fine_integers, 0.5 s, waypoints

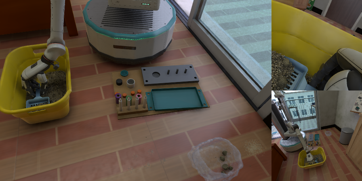R 622 -457 55, 28 -5 -96, 42 -89 17, 16, tips 20 46 177, 31 83 180, 6 83 179, -16 61 157, -31 63 143. Base. Camera 1213 119 895, -62 -2 -78, -9 100 4
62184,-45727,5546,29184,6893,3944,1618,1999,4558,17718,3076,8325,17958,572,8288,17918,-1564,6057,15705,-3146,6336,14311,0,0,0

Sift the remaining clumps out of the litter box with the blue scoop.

62400,-43535,7091,29472,6864,5865,138,2372,7014,16924,2922,7045,17596,649,7043,17347,-1687,6625,16160,-3182,6344,14311,2,-14,0
